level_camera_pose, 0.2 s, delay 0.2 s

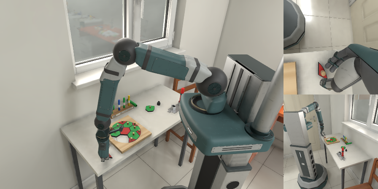R -153 813 727, -1 80 60, -10 60 -79, 27, tips 15 26 125, 24 67 125, 6 68 126. Base. Camera 859, 2 52 85, 100 -4 0
R462703432499580560490560421027t500500500i500500500m500500500 B500500500

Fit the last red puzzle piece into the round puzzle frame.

R462701432519588544426542448027m501501500
